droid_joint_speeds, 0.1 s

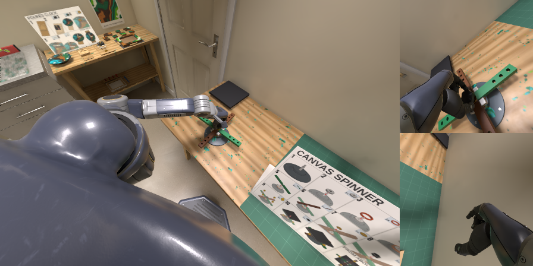R joints 64 81 -50 54 80 -79 -68, 584 -539 332, 27 -30 -92, 75 66 0, 47, tips 15 5 124, 14 89 125, 6 44 74, -10 40 66, -21 39 59. L joints 62 65 -103 105 40 -54 39, 492 188 102, 0 0 -100, -97 26 0, 17, tips 15 -25 124, 15 -68 125, 6 -45 62, -10 -43 56, -22 -42 51. Torso joints 629. Base. Head 34 57. Camera 91 38 677, 44 30 -84, 56 -83 0

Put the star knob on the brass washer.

[0.00, 0.00, 0.00, 0.00, 0.00, 0.00, 0.00, 0.51, 0.000, 0.000, 0.000, 0.000, 0.000, 0.000, 0.000, 0.000, 0.000, 0.000, 0.000, 0.000, 0.000, 0.000, 0.000, 0.01, -0.06, -0.04, -0.03, -0.07, 0.03, 0.01, 0.98, 0.000, 0.000, 0.000, 0.000, 0.000, 0.000, 0.000, 0.000, 0.000, 0.000, 0.000, 0.000, 0.000, 0.000, 0.000, 0.000, 0.000, 0.000, 0.00, 0.00, 0.00]
